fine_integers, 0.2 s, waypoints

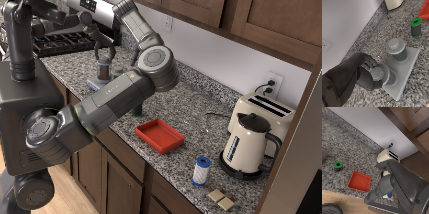R 433 54 1270, 0 0 -100, 100 0 0, 96, tips 15 -12 123, 21 106 124, 4 106 125, -13 107 122, -28 104 102. L 462 536 1093, -1 0 -100, -93 37 1, 51, tips 15 -14 124, 21 -80 126, 4 -80 126, -13 -81 122, -28 -83 109. Base. Camera -110 -849 1702, 50 70 -51, 85 -52 11
43294,5437,127014,22204,22220,-76,9600,1493,-1202,12307,2112,10563,12425,394,10632,12533,-1255,10667,12163,-2816,10435,10224,46213,53570,109255,17548,-25960,-107,5091,1517,-1370,12421,2122,-7958,12579,359,-7964,12577,-1266,-8067,12187,-2783,-8250,10889,0,0,0

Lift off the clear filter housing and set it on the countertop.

43360,5423,126994,22211,22225,-87,9600,1492,-1200,12307,2112,10562,12425,393,10631,12533,-1256,10666,12164,-2816,10434,10224,46267,53629,109299,12814,-28703,-3,5064,1518,-1394,12418,2118,-7953,12581,358,-7957,12581,-1262,-8004,12111,-2776,-8256,10885,0,5,0
